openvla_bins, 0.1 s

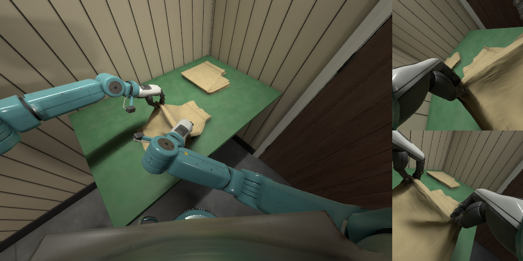R -60 12 521, -14 23 96, 60 -75 26, 0, tips 8 45 122, 21 49 125, 4 65 123. L -171 -123 618, 10 41 91, -75 63 -20, 2, tips 18 -35 124, 21 -53 125, 5 -51 125. Base. Head -4 54. Camera 551, 0 -58 -81

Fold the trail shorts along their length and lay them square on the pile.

129 122 124 131 129 126 0 128 128 128 128 128 128 128 128 128 129 123 124 133 129 124 0 128 128 128 128 128 128 128 128 128 128 128 128 128 128
